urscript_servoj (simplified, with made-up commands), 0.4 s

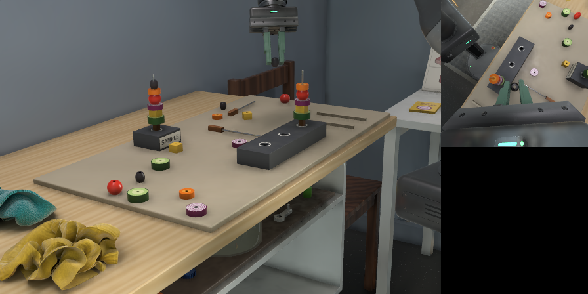R joints -9 40 66 21 95 44, 542 95 202, -39 30 -87, 60 80 1, 18. Torso joints 477. Base. Camera -524 1080 461, 75 -58 -31, -62 -79 -3
servoj([-0.1551, 0.7045, 1.1491, 0.3701, 1.6557, 0.7629])
rq_move(213)
set_torso([0.477])
set_base([0.000, 0.000, 0.0000])

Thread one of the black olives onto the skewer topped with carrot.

servoj([-0.1371, 0.6036, 1.3018, 0.3116, 1.6536, 0.6228])
rq_move(214)
set_base([0.000, 0.000, 0.0001])
